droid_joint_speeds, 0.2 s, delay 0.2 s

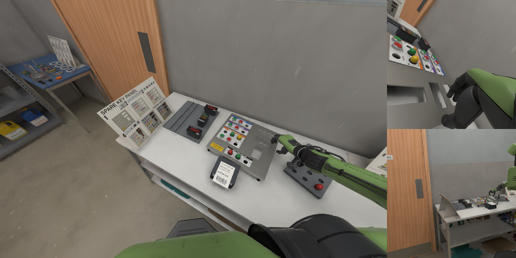R joints -33 78 99 -12 70, 456 -491 112, 32 -13 -94, 95 7 31, 35, tips 15 22 124, 24 72 125, 6 72 125, -10 40 66. Torso joints 812. Base. Camera 127 -9 703, 64 -7 -76, -10 -99 0

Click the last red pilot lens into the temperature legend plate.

[-0.36, 0.33, -0.85, 1.18, 0.11, 0.63, 0.000, 0.000, 0.000, 0.000, 0.000, 0.000, 0.000, 0.000, 0.000, 0.000, 0.000, 0.000, 0.001, 0.000, 0.000, 0.00]
